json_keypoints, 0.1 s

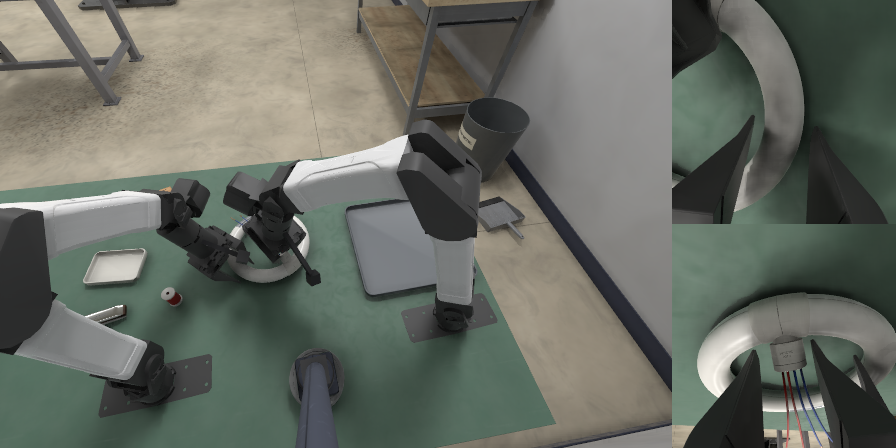R 269 26 38, 29 19 -94, -56 83 0, 44. L 256 127 22, -2 -33 -95, -70 68 -22, 48. Camera -89 -16 635, 57 -13 -81, -22 -98 0
{"right": {"points": [234.2, 2.9, 150.5, 287.1, -0.7, 38.2, 251.5, 52.5, 38.0]}, "left": {"points": [258.8, 166.1, 135.7, 232.5, 150.1, 14.8, 280.2, 104.0, 29.6]}}

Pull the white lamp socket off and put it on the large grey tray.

{"right": {"points": [234.2, 2.8, 149.7, 287.1, -0.8, 37.4, 251.4, 52.3, 37.1]}, "left": {"points": [258.9, 165.4, 135.2, 232.4, 149.7, 14.3, 280.4, 103.3, 29.2]}}
